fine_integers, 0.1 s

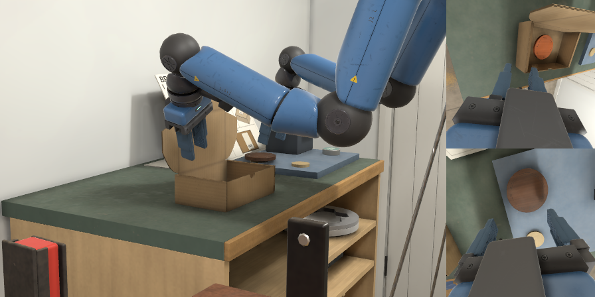R 590 -343 95, 25 0 -97, -4 -100 -1, 94. L 519 177 148, 17 -47 -87, -13 -88 46, 34. Base. Camera -188 1291 371, 49 -86 -17, -87 -50 1
59009,-34293,9532,-31145,605,-4038,9400,51881,17709,14752,26390,-1203,2659,3374,0,0,0

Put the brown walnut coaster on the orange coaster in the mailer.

59905,-36213,9593,-31188,621,-4081,9400,51868,17700,14756,26394,-1205,2651,3374,7,1,-1
